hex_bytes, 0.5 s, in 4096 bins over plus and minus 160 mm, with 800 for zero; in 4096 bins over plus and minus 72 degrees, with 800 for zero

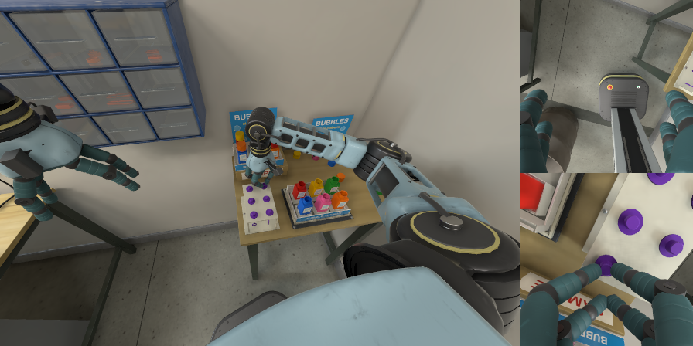R 2 471 374, 0 100 -1, -78 0 -62, 8, tips 18 -12 131, 19 12 131, -19 6 130, -19 -5 131. L -305 260 180, 0 100 0, 89 0 46, 112, tips 19 66 131, 19 -66 131, -19 -66 131, -19 66 131. Base. Camera 576, 0 76 65, 100 0 0

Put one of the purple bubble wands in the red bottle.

8527A6442800800800FFF800800800800800800800800800800800800800800800800800800000800800800800800800800800800800800800800800800
